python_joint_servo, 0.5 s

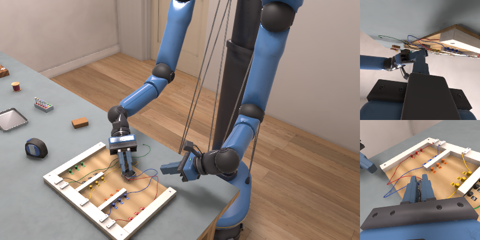R joints -13 19 70 60 -51 109, 640 69 41, 46 80 -39, 87 -50 0, 13. L joints 19 10 90 61 -89 101, 563 177 68, 38 -79 -48, 90 43 2, 0. Torso joints 639. Camera 1115 710 821, -61 -54 -58, -69 72 6
right.servo_j([-0.229, 0.331, 1.223, 1.053, -0.882, 1.905])
right.gripper.move(0.013)
left.servo_j([0.335, 0.181, 1.574, 1.063, -1.558, 1.765])
left.gripper.move(0.000)
torso.move(0.639)

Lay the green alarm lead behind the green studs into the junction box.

right.servo_j([-0.219, 0.323, 1.363, 0.913, -0.965, 2.020])
right.gripper.move(0.000)
left.servo_j([0.116, 0.060, 1.831, 0.798, -1.508, 2.043])
left.gripper.move(0.047)
